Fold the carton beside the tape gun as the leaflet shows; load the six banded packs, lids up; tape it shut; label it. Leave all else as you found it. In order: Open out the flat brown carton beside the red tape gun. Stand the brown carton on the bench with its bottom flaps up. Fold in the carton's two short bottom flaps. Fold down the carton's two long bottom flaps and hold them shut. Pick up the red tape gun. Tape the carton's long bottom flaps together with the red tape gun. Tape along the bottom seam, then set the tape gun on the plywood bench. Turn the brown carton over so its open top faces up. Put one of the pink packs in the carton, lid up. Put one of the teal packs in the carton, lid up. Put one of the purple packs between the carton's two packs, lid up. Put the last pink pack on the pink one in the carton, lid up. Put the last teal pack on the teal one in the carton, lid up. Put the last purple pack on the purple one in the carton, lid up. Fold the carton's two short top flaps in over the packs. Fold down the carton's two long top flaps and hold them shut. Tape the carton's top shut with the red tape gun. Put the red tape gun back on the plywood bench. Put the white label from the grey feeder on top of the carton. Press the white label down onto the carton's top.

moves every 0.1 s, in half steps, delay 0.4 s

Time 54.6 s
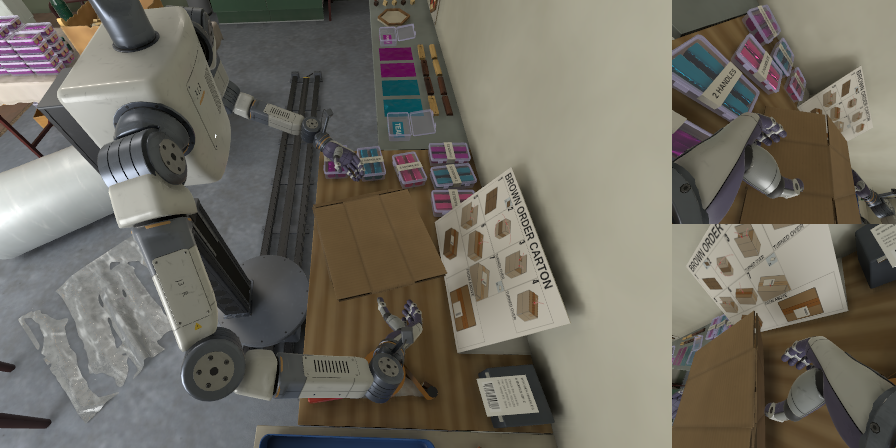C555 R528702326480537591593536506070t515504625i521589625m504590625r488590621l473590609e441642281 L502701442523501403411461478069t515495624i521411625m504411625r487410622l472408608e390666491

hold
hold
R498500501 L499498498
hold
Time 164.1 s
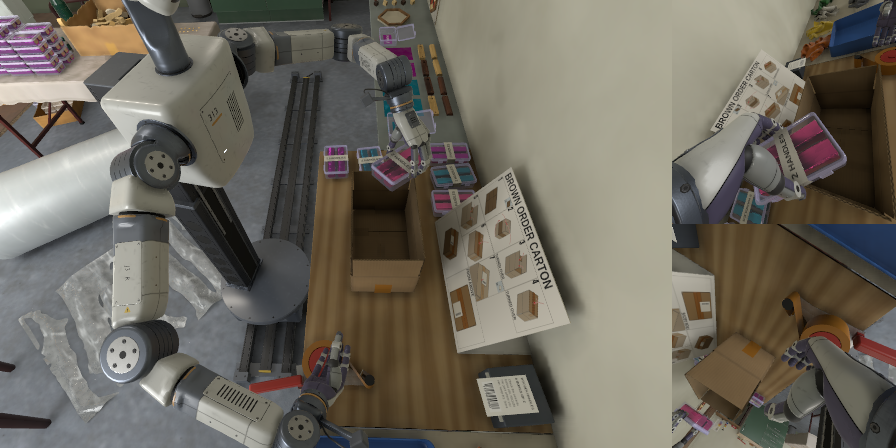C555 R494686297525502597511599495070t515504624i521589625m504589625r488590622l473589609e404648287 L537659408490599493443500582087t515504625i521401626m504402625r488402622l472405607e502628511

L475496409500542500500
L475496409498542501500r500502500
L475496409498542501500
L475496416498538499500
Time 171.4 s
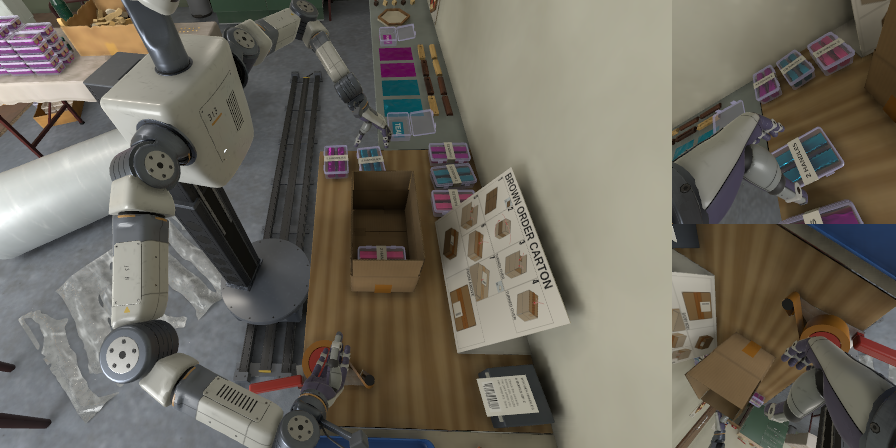C555 R494686297525502597511599495070t515504624i521589625m504589625r488590622l473589609e404648287 L523699473487598486401486491096t515509624i521398625m504398626r487398622l473402605e465627549

L500560500
L500550500
L500530500
hold
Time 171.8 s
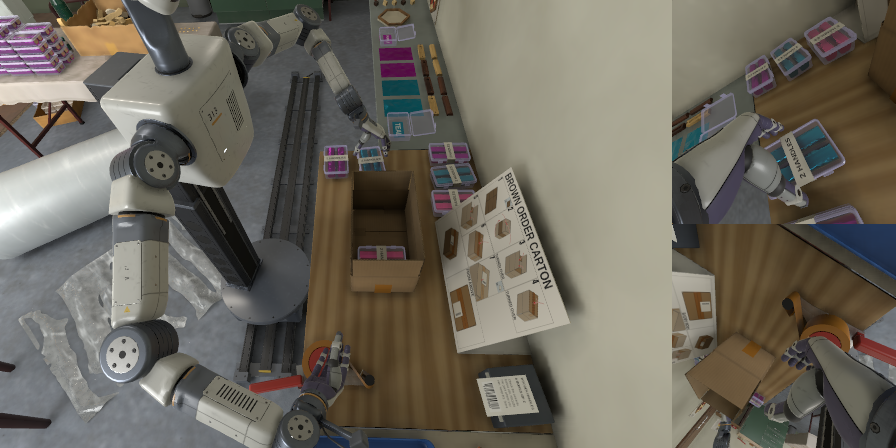C555 R494686297525502597511599495070t515504624i521589625m504589625r488590622l473589609e404648287 L523712474487598486401486491096t515512623i521396625m504394626r487393622l472396603e467631547

hold
hold
hold
hold
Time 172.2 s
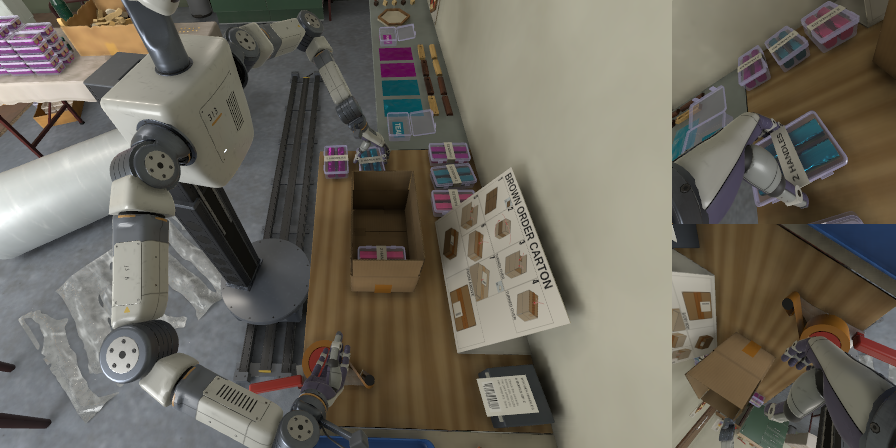C555 R494686297525502597511599495070t515504624i521589625m504589625r488590622l473589609e404648287 L523721474487598486401486491096t515512623i521395625m504394626r487393622l472396602e468635545

L500500500
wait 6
Lt500484502i500512501m500511500r500512500l500509505
hold
Lt500490501i500512500m500511499r500510499l500509504
Lt499494501i500500501m500499499r500498499l500499499
Lt498486502i500503502m501500500r501500500
Lt497477502i500508502m501502500r501503501l501499500
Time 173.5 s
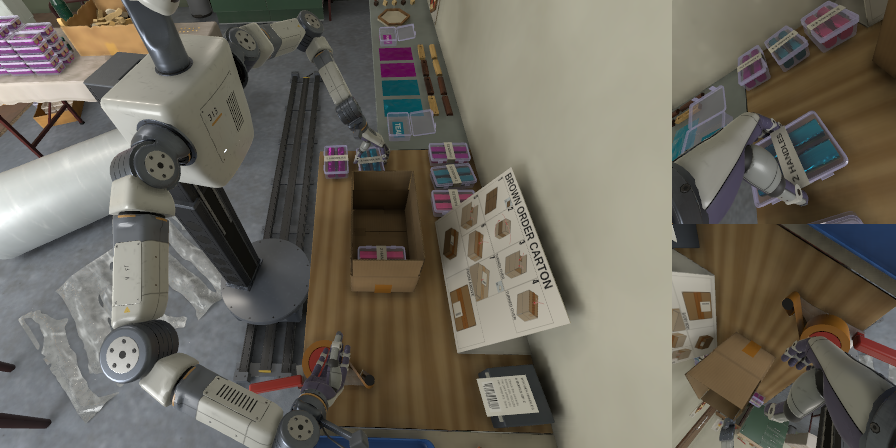C555 R494686297525502597511599495070t515504624i521589625m504589625r488590622l473589609e404648287 L523721473487598486401486491092t515507624i521401626m504400626r487399622l472400605e468635545

Lt499476502i500513502m501506501l501502501
Li500514502m500507501r500504501l500505502
Ll500499499
Lm500506500l499498499
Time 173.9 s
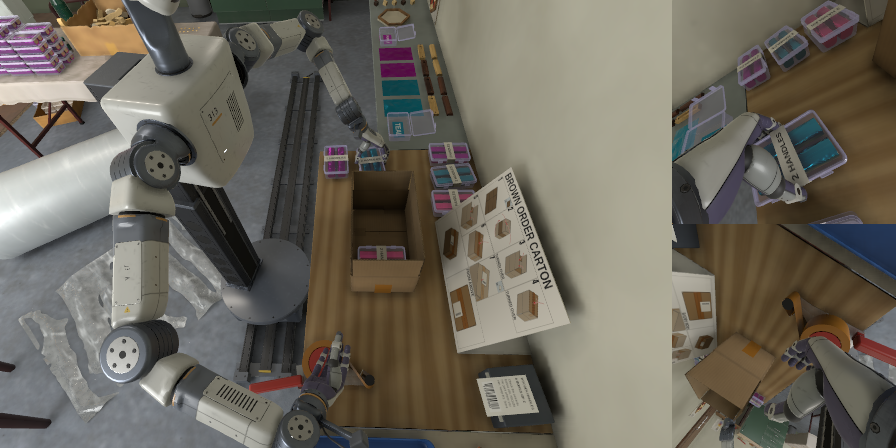C555 R494686297525502597511599495070t515504624i521589625m504589625r488590622l473589609e404648287 L523721473487598486401486491090t515505624i521400626m504400625r487400621l472401605e468635545

Lt500476501i500512501r500503500l500502501
hold
L500480500
L499446498500502500500
L502412491500506500500
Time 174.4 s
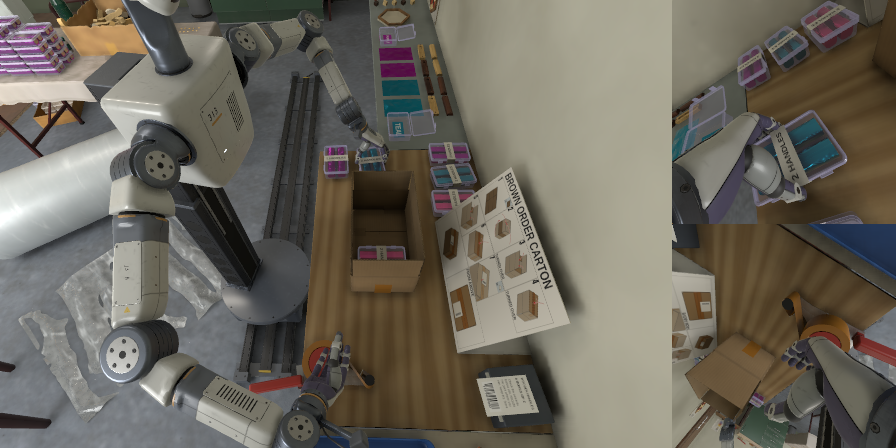C555 R494686297525502597511599495070t515504624i521589625m504589625r488590622l473589609e404648287 L523720473487598486401486491089t515505624i521402626m504401626r487401622l472400604e468635545

L502400479500514500500
L504396463500524500500
L504396451500532500500
L504396444500536500500
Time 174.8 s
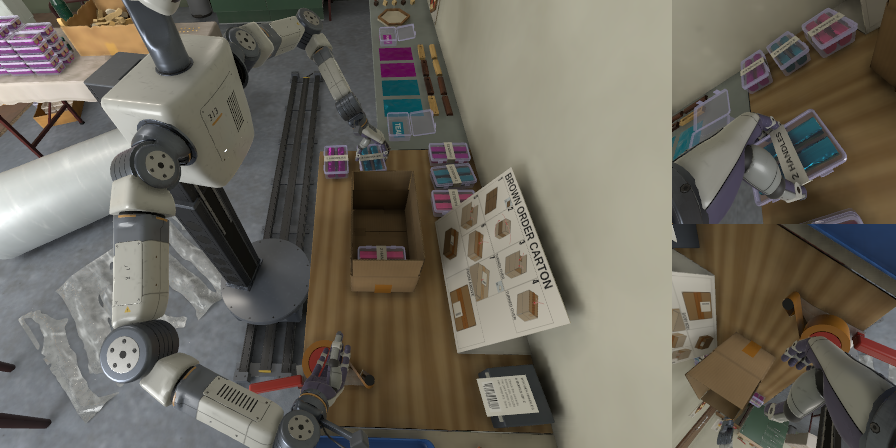C555 R494686297525502597511599495070t515504624i521589625m504589625r488590622l473589609e404648287 L523714473487598487401486492088t516504624i521401625m504401625r487401621l472402606e468633546

L505396440500540500500t498478501r500504501e529478487
L505396440500540500500e536480481
L506400442501538502500
L505408440499538502500
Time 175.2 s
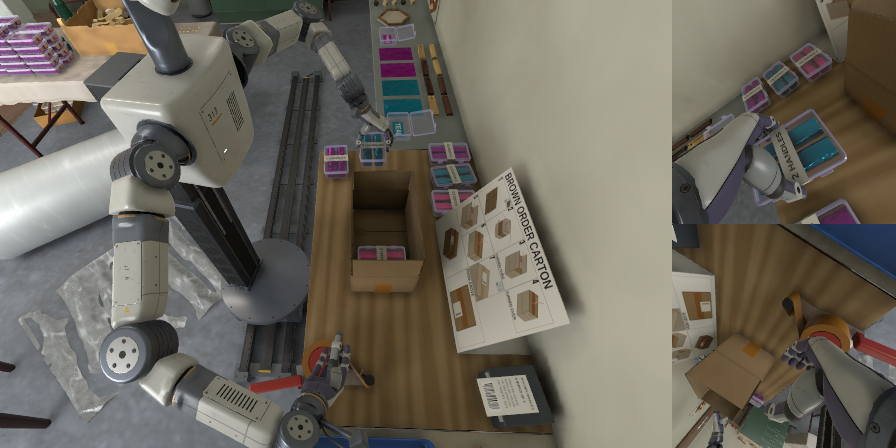C555 R494686297525502597511599495070t515504624i521589625m504589625r488590622l473589609e404648287 L524695466486598489401486508088t516504624i521401625m504401625r487401621l472402606e468628547

L504420438498540501500
L503436434498540501500l501501501
L504450430500540500500
L503466428500540500500
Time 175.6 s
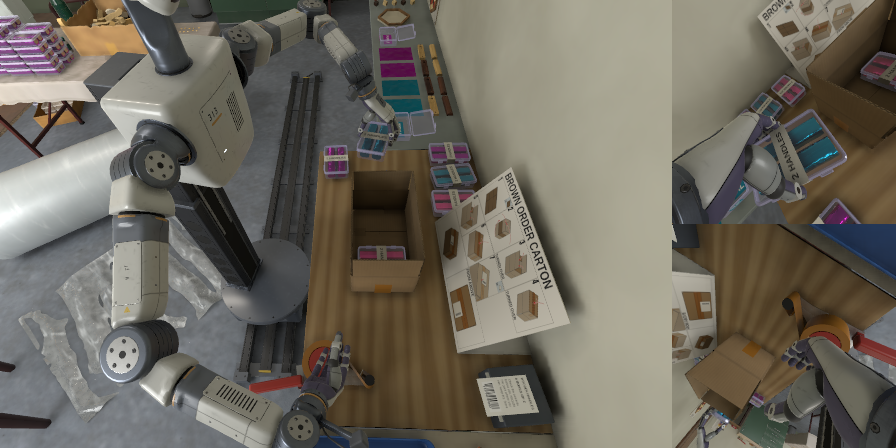C555 R494686297525502597511599495070t515504624i521589625m504589625r488590622l473589609e404648287 L524673454483598494408486536088t516504624i521401625m504401625r487401622l472402606e476624543

L504480424500540500500t497477501l501498499
L504490424500540500500
L502496422500540500500
L502498424498540501500
